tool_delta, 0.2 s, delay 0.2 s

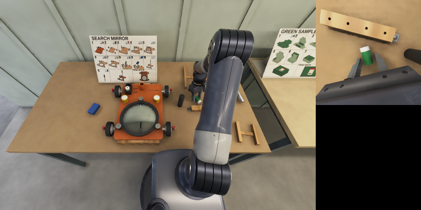R 252 697 506, 10 98 -18, -86 -1 -51, 42. Base. Head 0 57. Camera 716, 0 84 54, 100 0 0

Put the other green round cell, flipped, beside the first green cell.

R492499499500557501500 B500500500
